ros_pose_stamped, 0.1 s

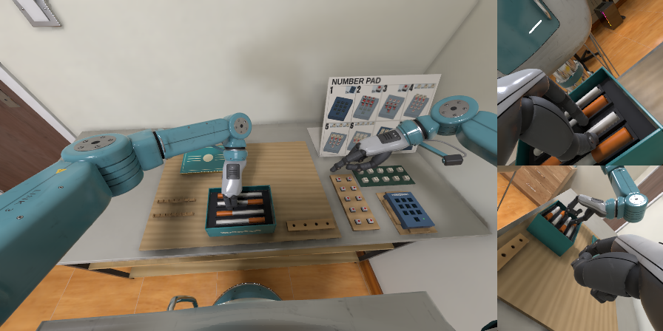R 434 -324 952, 1 20 -98, 7 98 20, 0, tips 33 81 94, 29 111 121, 5 39 69. L 387 35 877, -10 6 -99, 99 0 -10, 6, tips 16 -32 124, 15 -62 125, 7 -45 65. Base. Camera 145 -5 1352, 62 -4 -78, -6 -100 0
right_pose: {position: {x: 0.4344, y: -0.3243, z: 0.9520}, orientation: {x: 0.038, y: 0.994, z: 0.102, w: 0.004}}
right_gripper: {position: 0.0000}
right_thumb: {thumb_x: 0.0334, thumb_y: 0.0805, thumb_z: 0.0943}
right_index: {index_x: 0.0293, index_y: 0.1114, index_z: 0.1207}
right_middle: {middle_x: 0.0054, middle_y: 0.0388, middle_z: 0.0693}
left_pose: {position: {x: 0.3872, y: 0.0352, z: 0.8773}, orientation: {x: -0.706, y: -0.706, z: 0.013, w: 0.059}}
left_gripper: {position: 0.0061}
left_thumb: {thumb_x: 0.0156, thumb_y: -0.0322, thumb_z: 0.1239}
left_index: {index_x: 0.0154, index_y: -0.0617, index_z: 0.1250}
left_middle: {middle_x: 0.0066, middle_y: -0.0449, middle_z: 0.0648}
base: {forward: 0.0000, left: 0.0000, turn_left: 0.000}

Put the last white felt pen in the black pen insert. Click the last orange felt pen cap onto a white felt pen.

right_pose: {position: {x: 0.4361, y: -0.3220, z: 0.9520}, orientation: {x: 0.040, y: 0.994, z: 0.099, w: 0.004}}
right_thumb: {thumb_x: 0.0327, thumb_y: 0.0780, thumb_z: 0.0943}
right_index: {index_x: 0.0293, index_y: 0.1102, index_z: 0.1210}
right_middle: {middle_x: 0.0054, middle_y: 0.0400, middle_z: 0.0640}
left_pose: {position: {x: 0.3871, y: 0.0353, z: 0.8784}, orientation: {x: -0.706, y: -0.706, z: 0.013, w: 0.060}}
left_gripper: {position: 0.0071}
left_thumb: {thumb_x: 0.0150, thumb_y: -0.0308, thumb_z: 0.1247}
left_index: {index_x: 0.0156, index_y: -0.0609, index_z: 0.1249}
left_middle: {middle_x: 0.0066, middle_y: -0.0450, middle_z: 0.0651}
